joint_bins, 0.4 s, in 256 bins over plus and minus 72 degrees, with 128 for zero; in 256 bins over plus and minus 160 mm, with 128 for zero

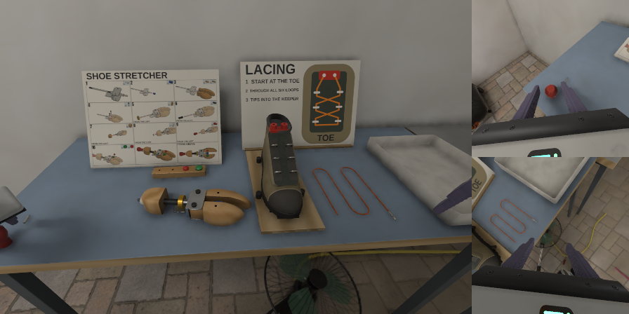R joints 143 78 -120 130 -87 93 104, 387 -352 145, 33 -11 -94, -78 -59 -20, 84. L joints 84 94 -92 134 41 -93 -79, 385 532 51, 36 61 -71, 86 -51 0, 56. Torso joints 242. Base. Head 4 36. Camera 158 7 427, 81 6 -58, 8 -100 0

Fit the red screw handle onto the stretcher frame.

128 128 128 128 128 128 128 167 125 127 126 127 125 130 131 113 128 128 128 128 128 128
